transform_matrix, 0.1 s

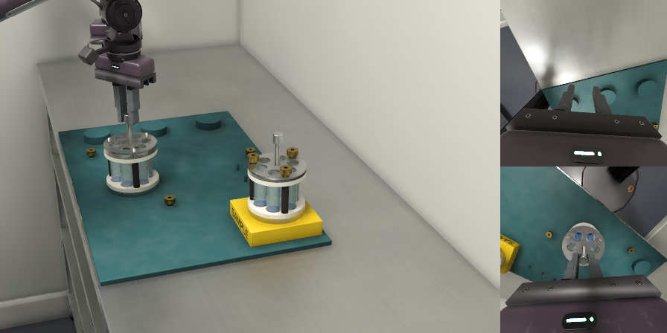R 405 -6 160, 0 -1 -100, -63 77 0, 17. L 448 335 131, 0 0 -100, 94 -34 0, 35. Base. Camera 173 -1420 748, 29 85 -44, 95 -32 0
right matrix: -0.775 -0.632 -0.004 0.405 -0.632 0.775 -0.008 -0.006 0.008 -0.004 -1.000 0.160; gripper: 0.017
left matrix: 0.344 0.939 0.000 0.448 0.939 -0.344 -0.002 0.335 -0.002 0.001 -1.000 0.131; gripper: 0.035
base: 0.000 0.000 0.000

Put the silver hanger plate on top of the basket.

right matrix: -0.775 -0.632 0.001 0.405 -0.632 0.775 -0.003 -0.006 0.001 -0.002 -1.000 0.156; gripper: 0.031
left matrix: 0.344 0.939 0.000 0.448 0.939 -0.344 -0.001 0.335 -0.001 0.000 -1.000 0.131
